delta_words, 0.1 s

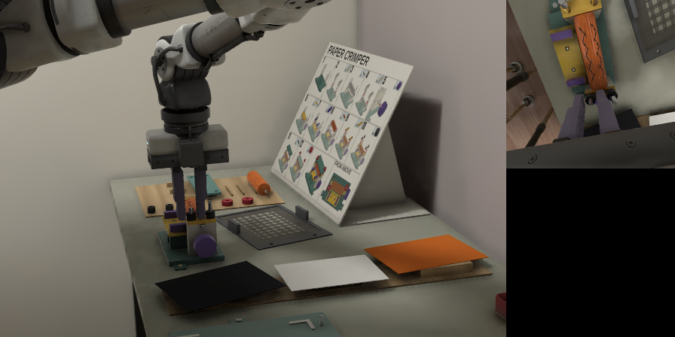R -103 388 1171, 0 100 0, 97 0 23, 18. Base. Camera 1191, -1 27 96, 100 3 0

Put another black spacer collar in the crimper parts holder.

R right 0 tipaway 0 close 8 B500500500
